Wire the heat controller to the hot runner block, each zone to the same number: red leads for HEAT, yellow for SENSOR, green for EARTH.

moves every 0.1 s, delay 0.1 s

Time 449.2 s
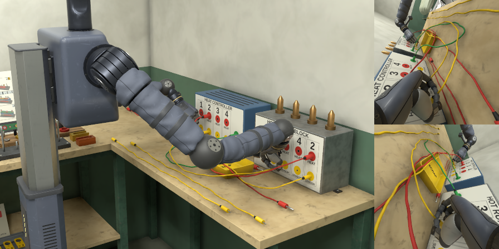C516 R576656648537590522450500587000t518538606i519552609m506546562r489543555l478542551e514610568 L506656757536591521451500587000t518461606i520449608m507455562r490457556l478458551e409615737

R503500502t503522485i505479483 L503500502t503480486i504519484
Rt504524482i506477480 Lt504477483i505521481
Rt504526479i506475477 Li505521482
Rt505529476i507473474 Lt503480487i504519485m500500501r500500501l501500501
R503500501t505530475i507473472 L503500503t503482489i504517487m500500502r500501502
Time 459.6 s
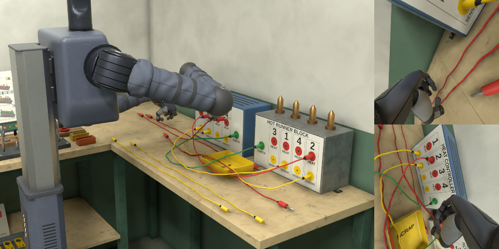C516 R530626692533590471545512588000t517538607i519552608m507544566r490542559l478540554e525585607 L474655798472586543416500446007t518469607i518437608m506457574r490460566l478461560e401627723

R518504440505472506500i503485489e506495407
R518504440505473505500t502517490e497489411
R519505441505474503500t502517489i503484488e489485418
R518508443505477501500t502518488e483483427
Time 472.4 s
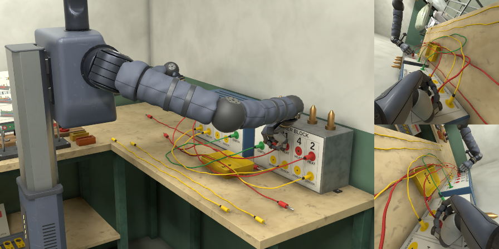C516 R578639650534590526434503575000t518538606i519552608m506544566r490542559l478541554e529583566 L508638758543589515470499595000t518461606i519449608m507456571r490459563l478461557e416606743

Rt503518489i504483488m500500501l501500500 L504500503
Rt502515491i503486490r500500501 L504500503
R506499504t501512494i502488493l501500501
Rt501509495i502491495m500500502r500500502
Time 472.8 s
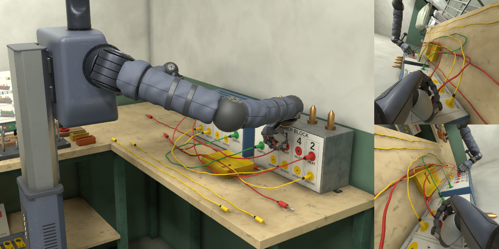C516 R578639650534590527434503575000t518538607i519552608m506544567r490541560l479541554e529582564 L508638758543589515470499595000t518461606i519449608m507456571r490459563l478461557e414606743

Rt501508496i501493496 Li501506497m500500501
R505499503t500504497i500498497m500500502r500500502l500500502 L503500503t500499499i501501498r500500501l501500501
R504499503t500498499i499506499m500499504r500499504l500499504 Lt499504500i499494499m500500502r500500502l500500502
R503499502t500495500i499510500m500499504r500499505 L502500502t500507501i499490500m499500502l500500502
R500499500t499494501i499509501m500499504r500499503l500499503 L500499500t499507501i498491500m499500502r500500502l500500502
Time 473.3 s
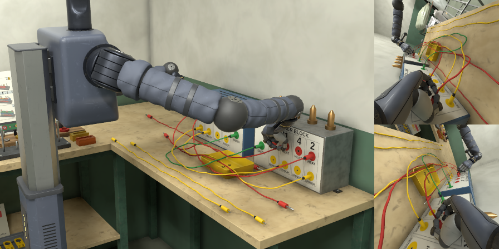C516 R579638651535590527434503575000t519536606i519555607m506543571r490541563l479540557e529582564 L509638759543589515469499595000t518463606i519444608m507456572r490459564l479461558e414606743

R497499499m500500502r500500502 L498497499i499494500m500500502
R496496497501500499500i500501500m500501502 L495494497500499500500t500501500i500498500
R498491496503499498500t500500499 L492489496500496500500
R500489494506499497500 L489487495500492500500i500501500
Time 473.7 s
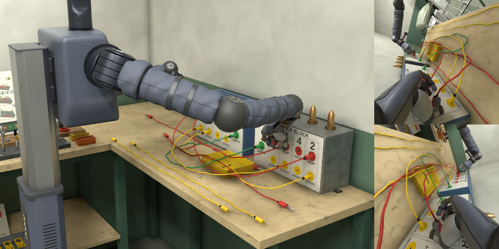C516 R578637650536589529434502575007t518531607i518562608m506543574r490541566l478539559e529582562 L507636758543589516467499594007t518468607i518437608m506457574r490459566l479461560e411606744

R500488490510501495500 L484488494500487500500
R498490483513505494500 L478491492501482500500
R493496473512510494500t500500501 L472496489501479500500e457510495
R488503464510514496500 L469503487501477499500e455511490
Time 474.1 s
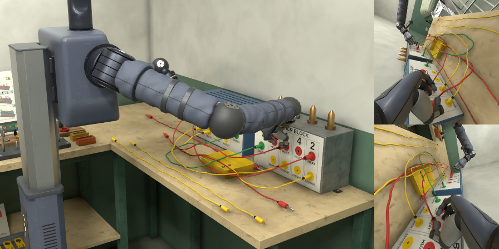C516 R578633643545580539440495579006t518532606i518562608m506544574r490541566l478539559e523583547 L498632755537589527445498583006t518468607i518438608m506457574r490459566l479461560e397609743

R481510456507519499500 L469509486501476499500
R478515452505524501500 L469512487501476499500
R476518450503525502500e471473455 L468514487500476500500
R478516454502523503500 L471512489500478500500
